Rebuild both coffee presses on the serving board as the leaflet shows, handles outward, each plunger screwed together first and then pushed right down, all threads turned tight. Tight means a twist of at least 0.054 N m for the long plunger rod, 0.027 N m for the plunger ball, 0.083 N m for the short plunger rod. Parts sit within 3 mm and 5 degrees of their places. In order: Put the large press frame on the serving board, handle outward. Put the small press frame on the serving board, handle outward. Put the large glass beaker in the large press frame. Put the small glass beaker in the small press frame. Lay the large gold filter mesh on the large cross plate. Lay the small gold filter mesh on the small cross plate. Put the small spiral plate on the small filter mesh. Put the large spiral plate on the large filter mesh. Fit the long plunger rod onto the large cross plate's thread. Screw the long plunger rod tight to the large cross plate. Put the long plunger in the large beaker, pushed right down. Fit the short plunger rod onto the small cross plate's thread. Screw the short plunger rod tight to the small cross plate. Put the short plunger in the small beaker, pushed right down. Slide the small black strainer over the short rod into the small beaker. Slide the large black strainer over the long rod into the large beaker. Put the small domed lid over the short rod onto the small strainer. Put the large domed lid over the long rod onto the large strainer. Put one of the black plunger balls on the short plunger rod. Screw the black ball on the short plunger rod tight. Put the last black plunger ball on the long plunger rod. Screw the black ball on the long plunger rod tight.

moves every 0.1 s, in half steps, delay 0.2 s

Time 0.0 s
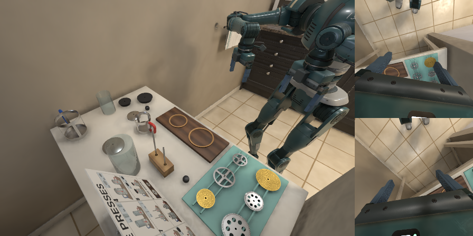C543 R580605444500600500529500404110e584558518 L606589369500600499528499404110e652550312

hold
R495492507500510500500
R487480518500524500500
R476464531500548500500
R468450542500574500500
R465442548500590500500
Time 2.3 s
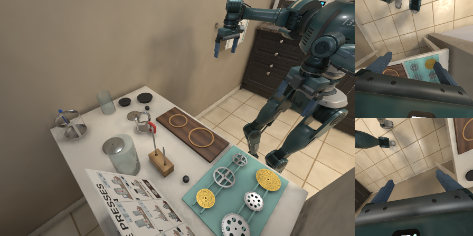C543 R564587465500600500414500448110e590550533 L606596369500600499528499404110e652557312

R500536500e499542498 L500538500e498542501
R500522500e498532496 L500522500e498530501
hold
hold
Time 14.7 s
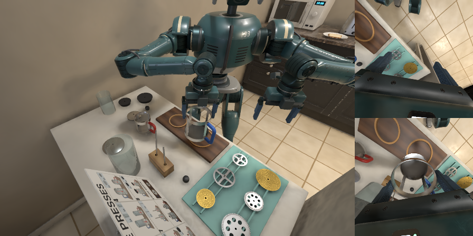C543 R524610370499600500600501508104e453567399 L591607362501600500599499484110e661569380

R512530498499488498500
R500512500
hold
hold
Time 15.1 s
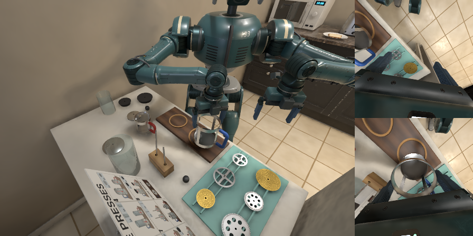C543 R531619369499600500597501524104e461572394 L591607362501600500599499484110e661569380

hold
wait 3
R497502515500496500500
R493506533500492500500
R489520544500490500500
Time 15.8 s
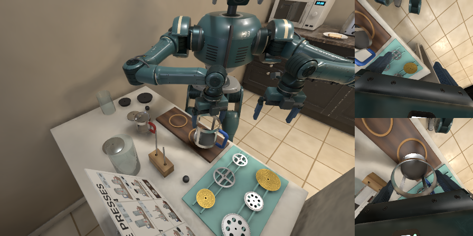C543 R531619369499600500597501524104e460572394 L591607362501600500599499484110e661569380

R489530542502490499500
R492528527
R498522510500496500500
R500516500
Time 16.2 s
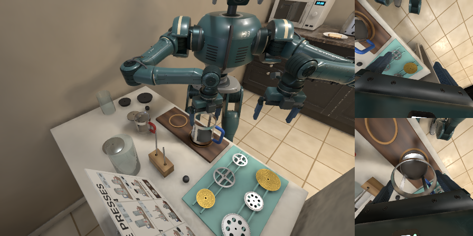C543 R528624378499600501595501530104e457575397 L591607362501600500599499484110e661569380

R502514499500500500500
R500508500
R500502500
hold
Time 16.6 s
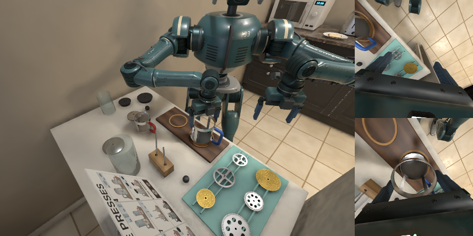C543 R528627378499600501595501531104e456577398 L591607362501600500599499484110e661569380

hold
R501498502500494500500
R501498502500488500500
R501498502
R501500502500496500510
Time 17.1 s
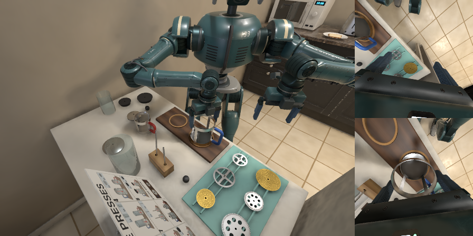C543 R528627379499600501594501534104e456577398 L591607362501600500599499484110e661569380

hold
hold
hold
R500498500
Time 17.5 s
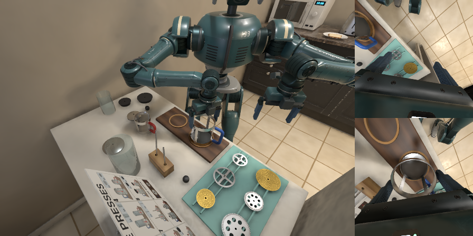C543 R529627379499600501593501537110e456577398 L591607362501600500599499484110e661569380

R500490500
R500476500
R500456500
R494440497500506500488
R469430485500530500500
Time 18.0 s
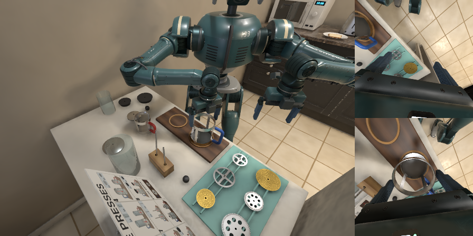C543 R528624379499600501593501537110e456575397 L591607362501600500599499484110e661569380

R440428468500558500500
R416438456500582500500
R403448450500596500500
R399456447500602500500
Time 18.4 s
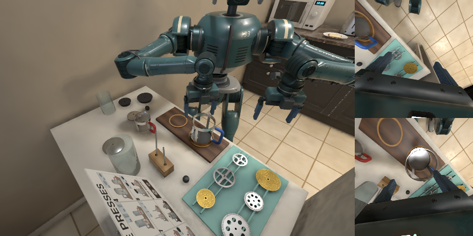C543 R520609374499600501600501508098e452568399 L591607362501600500599499484110e661569380

R398462445500602500500e459458542 Le500498500
R396464444500598500500e464456539
R394466445498592501500e474470532
R416476456500568500500
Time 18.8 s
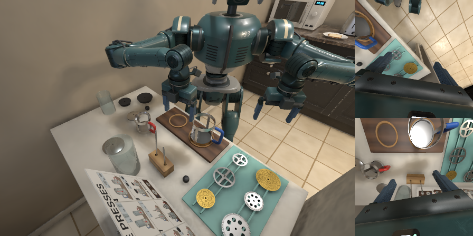C543 R499600363500600501579501438098e443562408 L591607362501600500599499484110e661568380

R443486469500542500500
R474492485498520501500
R491498496
hold
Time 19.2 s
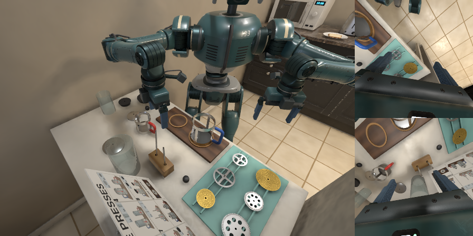C543 R483595354501600501544501410098e439558413 L591607362501600500599499484110e662568380

hold
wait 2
B500501496
B499503485
B498506469
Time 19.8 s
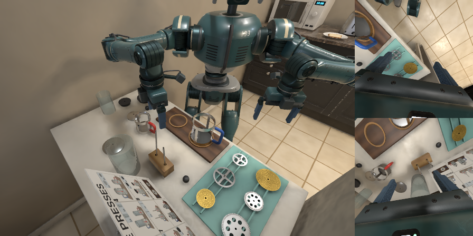C543 R482595354500600500543500410098e439558413 L591607362501600500599499484110e661568380

B498509454
B497512442
B497514434
B497515430
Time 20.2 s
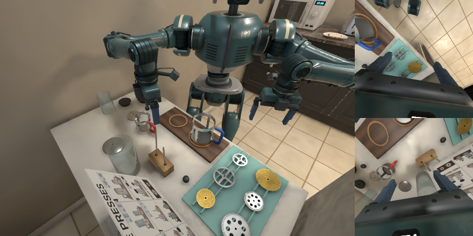C543 R476595361500600500536500407098e437558423 L585607360501600500597499476110e657568372

B497515430
B497513434
B497511442
B498509454
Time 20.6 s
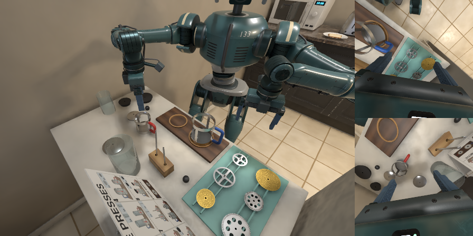C543 R464595380500600500516500401098e438558449 L570607357501600500590499457110e643568354

B498507469
B499503486
hold
hold
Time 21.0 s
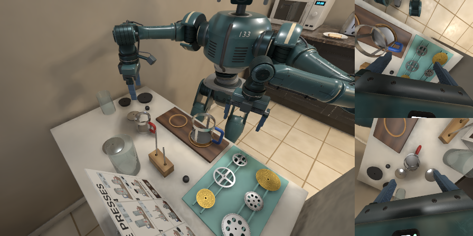C543 R457595395500600500502500400098e442558467 L559607357501600500583499444110e631568344

hold
hold
R498518505500502500500
R497544511
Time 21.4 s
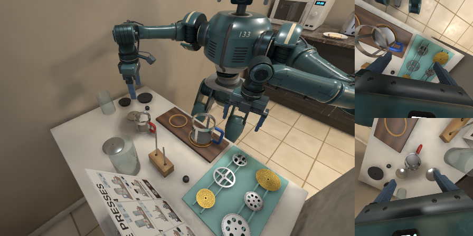C543 R457595395500600500502500400098e442558467 L559607357501600500583499444110e631568344

R498580508
R499604503
R500610500
R500598500500502500500
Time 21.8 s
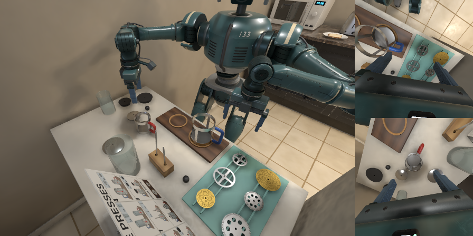C543 R457604397500600500501500400098e441561469 L559607357501600500583499444110e631568344

R500564500
R500530500
R500508500
R500502500
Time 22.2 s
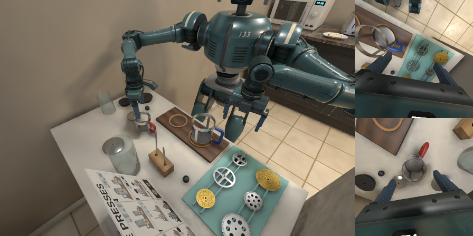C543 R457624397501600500500500400098e442569470 L559607357501600500583499444110e631568344

hold
hold
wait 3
R501518497
R501536497
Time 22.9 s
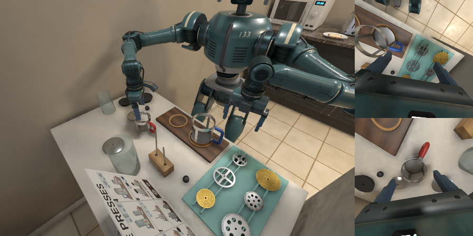C543 R457625397501600500500500400098e442570471 L559607357501600500583499444110e631568344

R502554499
R500558500
R500546500
R500528500
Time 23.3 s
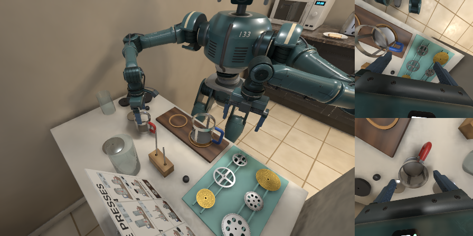C543 R457633396501600500500500400098e442572470 L559607357501600500583499444110e631568344

R500514500
hold
hold
R500500500502500499476
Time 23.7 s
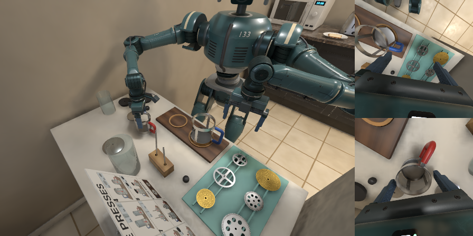C543 R457639396501600500500500400098e443575470 L559607357501600500583499444110e631568344

hold
hold
hold
hold
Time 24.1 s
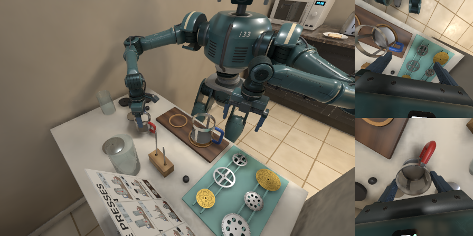C543 R457639396501600501500501400081e443575469 L559607357501600500583499444110e631568344

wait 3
R500478500
R503458501500506500500
R517450502497536499500
R535454506499568498500e496480502
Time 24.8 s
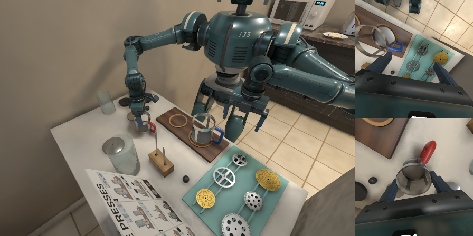C543 R457638396501600501500501400081e443575469 L559607357501600500583499444110e631568344

R550460509500588500500
R556470511500598500500
R558478510499602498500
R555484509501602497500
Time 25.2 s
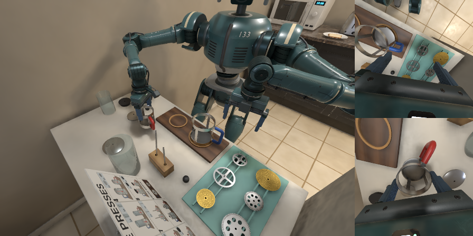C543 R464628398501600500459501409081e442571470 L559607357501600500583499444110e631568344

R555486509501602497500
R555488509500602500500
R553492510500602500500
R552492509499602498500
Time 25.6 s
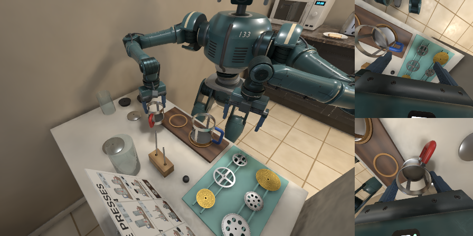C543 R475624400502600499408501461081e442572468 L559607357501600500583499444110e631568344

R552494509501602497500e507502478
R552494509502602499500
R555496509500602500500
R558500510500602500500
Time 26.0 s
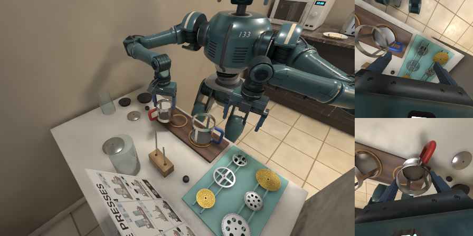C543 R487622402501600499406501534081e444573464 L559607357501600500583499444110e630568344

R559502509500602500500
R562506510502600499500
R558516510502592499500
R549522508500580500500e516522471
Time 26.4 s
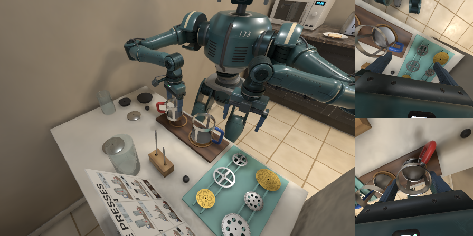C543 R499622404500600499453501588081e446576458 L559607357501600500583499444110e631568344

R531520506500552500500e511514483
R513512502500526500500e503510496
R503506501e500504500
hold
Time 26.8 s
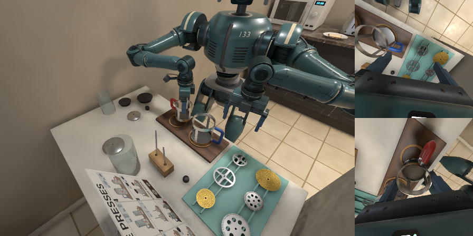C543 R509626406499600500507500600081e450580451 L559607357501600500583499444110e631568344

R500498500500502500500
R500498500
hold
hold
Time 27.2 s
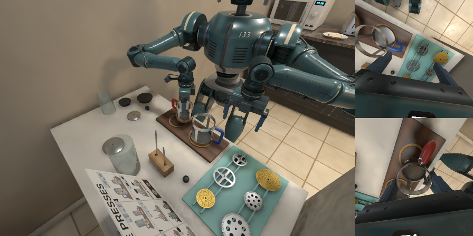C543 R509627406500600500512500599081e450581451 L559607357501600500583499444110e631568344

hold
R485504501
R471508504
R463522506
R464532505
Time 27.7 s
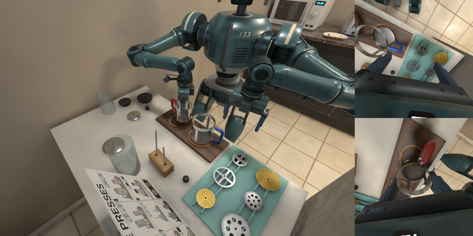C543 R507627406500600500512500599081e449581452 L559607357501600500583499444110e631568344

R477530503
R492522502
R500518500
R502514499
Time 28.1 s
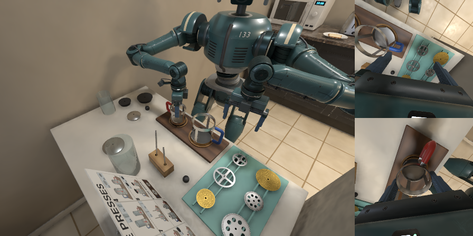C543 R501633407500600500512500599081e447582459 L559607357501600500583499444110e631568344

R502508499
hold
hold
hold
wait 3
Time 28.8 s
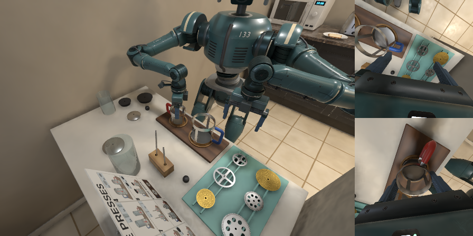C543 R501635407500600500512500599081e447583459 L559607357501600500583499444110e630568344

hold
R503502501500500500500
R503500501
hold
R503500501502500499517
hold
R500500500500500500500
hold
R500498500 L500498500
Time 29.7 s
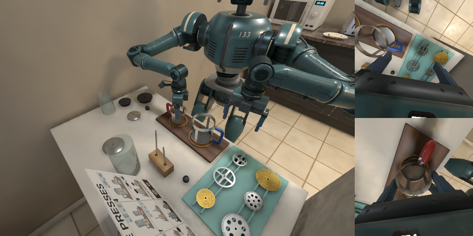C543 R502635407500600501512499599092e448584459 L559607357501600500583499444110e631568344

R500480500 L506486499
R502456499500496500500 L515470499500498500500
R510434490500474500500 L529444498500494500500e525460505
R521426480500446500512 L538420498500490500500
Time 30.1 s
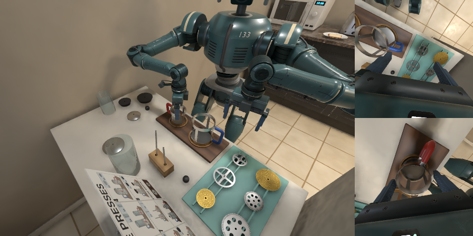C543 R502634407500600500512500599098e447583459 L559606357501600500583499444110e631568344

R532434467500422500500 L544410497500488500500e542434514
R541452458502408499500 L542414498500490500500e541432517
R544462454502402499500 L530432497500492500500e531448515
R545468453500398500500 L520456499e519468510
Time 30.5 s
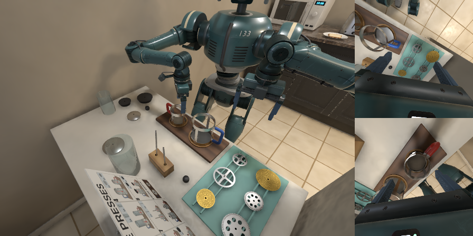C543 R506620403500600500477500597110e449576451 L567591357500600499586499449110e637558345

R545476453499398498500e533464444 L511482499502498499500e507490505
R546480451499400498500e532458449
R548484450499400498500e542466446 L500500500
R550488449500400500500e545484449
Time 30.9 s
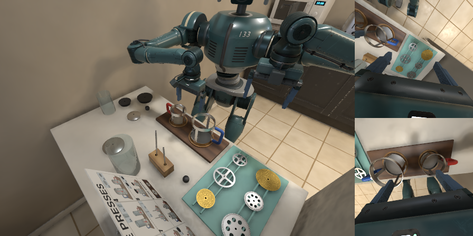C543 R515613393500600501417499556110e456570437 L571580357500600500588500452110e642550348

R549502451499408498500
R544514454497422499500
R526518473497448499500
R510512488500474500500
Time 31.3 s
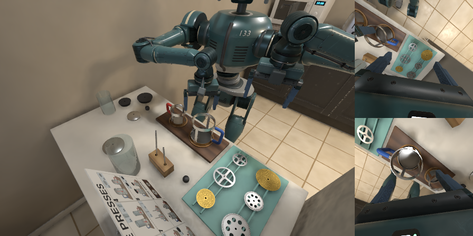C543 R525610382500600501401500489110e465565426 L571580357500600500588500452110e642549348

R502508499500492500500
hold
hold
hold
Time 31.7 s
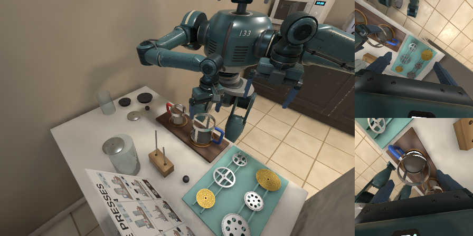C543 R529613378500600501407500464110e469566423 L571580357500600500588500452110e642549348

hold
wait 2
R499518498
R497536499
R497552499
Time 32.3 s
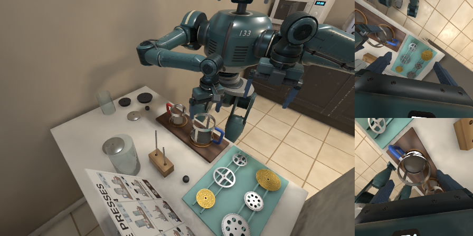C543 R529614378500600501407500464110e469566423 L571580357500600500588500452110e642549348

R500558500
R500548500
R500530500
hold
